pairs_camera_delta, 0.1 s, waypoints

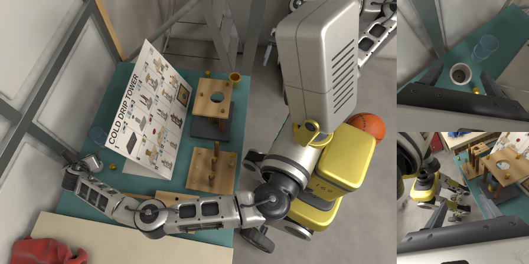R 287 -242 908, -27 94 22, -92 -32 22, 76. L -426 101 941, -26 -20 95, 90 -40 16, 86. Base. Camera 971, -5 -45 -89

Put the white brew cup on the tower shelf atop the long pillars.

R: position x=+0 y=+0 z=+1 rotation rx=-0.1 ry=-0.4 rz=+0.1 | L: position x=+1 y=+12 z=+24 | base forward=-1 left=+0 turn_left=+0.0
